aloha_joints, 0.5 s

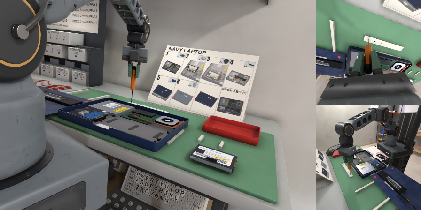R joints -27 56 52 0 72 168, 608 274 139, 0 1 -100, 62 -78 0, 18. Torso joints 540. Base. Camera -6 -317 257, 78 57 -27, 62 -78 12
[-0.463, 0.986, 0.901, 0.003, 1.248, 2.928, 0.19, 0.540, 0.000, 0.000, 0.000]

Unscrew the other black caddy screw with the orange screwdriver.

[-0.460, 0.969, 0.929, 0.003, 1.236, 2.926, 0.10, 0.540, 0.000, 0.000, 0.000]
